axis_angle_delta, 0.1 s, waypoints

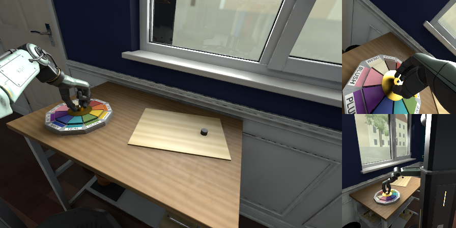R 170 366 60, 1 0 -100, 70 71 1, 23, tips 20 35 149, 31 77 150, 8 77 150, -14 52 67. Camera 295 -327 440, 37 76 -54, 92 -37 10

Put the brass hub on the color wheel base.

position: 0.0 0.0 1.1; rotation: 0.60 -0.48 0.64 0.7; gripper: 3.4; thumb: 0.0 -0.7 0.0; index: 0.0 0.8 0.0; middle: 0.0 0.8 0.0; ring: 0.0 -0.2 0.4
